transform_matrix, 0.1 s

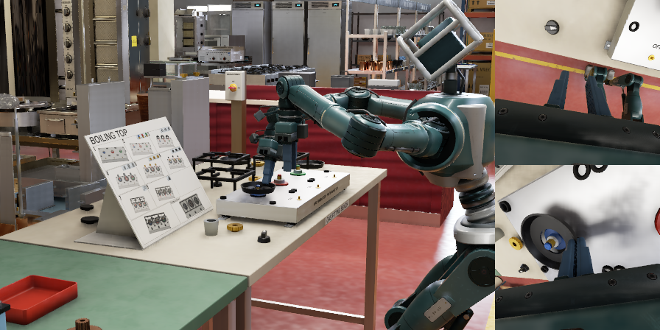R 547 122 912, 4 35 -93, -10 -93 -36, 2. L 385 362 1012, 0 0 -100, 0 -100 0, 27. Base. Camera -252 2116 1362, 39 -90 -18, -92 -40 0
right matrix: 0.994 -0.097 0.043 0.547 -0.106 -0.929 0.355 0.122 0.006 -0.357 -0.934 0.912; gripper: 0.002
left matrix: 1.000 0.000 0.000 0.385 0.000 -1.000 0.001 0.362 0.000 -0.001 -1.000 1.012; gripper: 0.027
base: 0.000 0.000 0.000

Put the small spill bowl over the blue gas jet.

right matrix: 0.994 -0.100 0.036 0.547 -0.106 -0.923 0.371 0.123 -0.004 -0.372 -0.928 0.908; gripper: 0.000
